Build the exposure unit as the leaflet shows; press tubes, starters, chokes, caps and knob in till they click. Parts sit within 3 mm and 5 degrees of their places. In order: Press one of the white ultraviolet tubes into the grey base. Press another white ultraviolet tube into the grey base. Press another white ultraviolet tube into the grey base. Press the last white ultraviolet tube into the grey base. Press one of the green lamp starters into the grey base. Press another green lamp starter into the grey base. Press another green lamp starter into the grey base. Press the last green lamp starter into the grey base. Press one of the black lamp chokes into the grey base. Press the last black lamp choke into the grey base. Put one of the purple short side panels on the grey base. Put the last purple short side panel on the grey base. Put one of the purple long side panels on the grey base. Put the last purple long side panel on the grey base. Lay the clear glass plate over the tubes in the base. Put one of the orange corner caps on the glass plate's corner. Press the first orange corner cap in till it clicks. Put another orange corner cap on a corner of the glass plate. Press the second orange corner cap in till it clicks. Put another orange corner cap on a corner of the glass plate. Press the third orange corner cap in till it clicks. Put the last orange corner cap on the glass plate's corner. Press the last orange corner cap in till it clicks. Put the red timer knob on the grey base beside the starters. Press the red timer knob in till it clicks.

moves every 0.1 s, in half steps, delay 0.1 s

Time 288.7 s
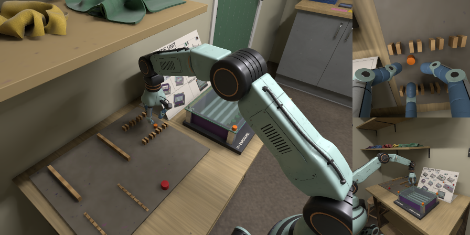C541 R481654429497600504403498476036t500474647i523513647m477513646e538566366

R498504501500494500500
R500502500
hold
hold
R500512500
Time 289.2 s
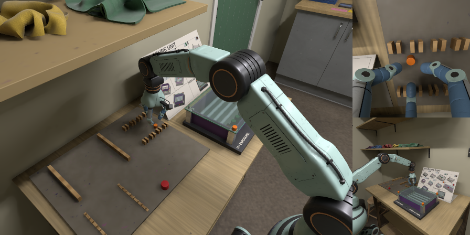C541 R480656430496600504405498470036t500474647i523513647m477513646e537567366

R500524500
R500532500
R500532500
R500526500
R500520500
